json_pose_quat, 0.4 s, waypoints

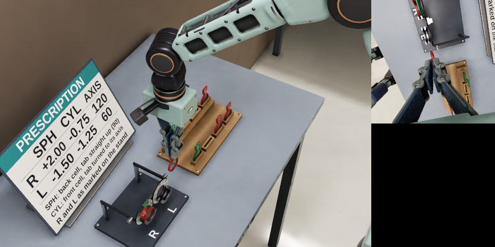R 540 130 182, 0 0 -100, 100 -2 0, 2. Base. Camera 139 723 1044, 35 -58 -74, -86 -51 -2
{"arm": {"position": [0.540, 0.130, 0.182], "rotation": [0.000, -0.713, -0.702, -0.002], "gripper": 0.002}, "base": [0.000, 0.000, 0.000]}

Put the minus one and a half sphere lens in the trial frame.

{"arm": {"position": [0.538, 0.178, 0.162], "rotation": [0.002, -0.712, -0.702, -0.002], "gripper": 0.000}}
